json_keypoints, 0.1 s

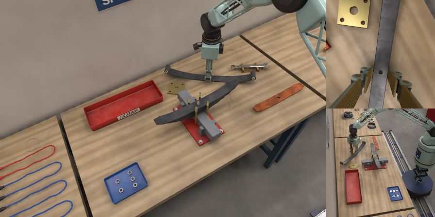R 960 -58 25, 0 0 -100, 76 -65 0, 44. Base. Camera 224 538 960, 57 -23 -79, -48 -87 -9
{"arm": {"points": [959.9, -57.3, 144.9, 935.3, -36.6, 24.9, 984.1, -78.5, 24.9]}, "base": [0.0, 0.0, 0.000]}

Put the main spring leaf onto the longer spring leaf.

{"arm": {"points": [958.9, -57.1, 161.9, 938.0, -39.4, 41.9, 979.5, -75.0, 41.9]}}
